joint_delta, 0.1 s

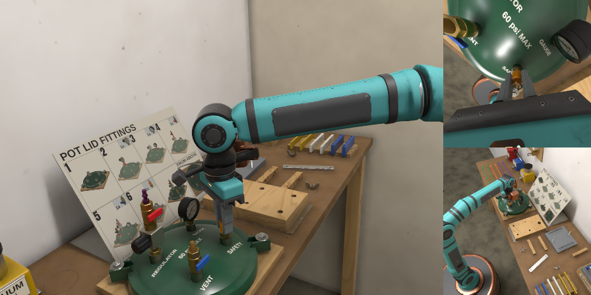R joints -52 3 94 0 83 147, 443 497 985, 0 0 -100, 100 -9 0, 19. Camera -115 829 1429, 79 -48 -37, -55 -83 -8

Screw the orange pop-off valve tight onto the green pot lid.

R500500500500500661481
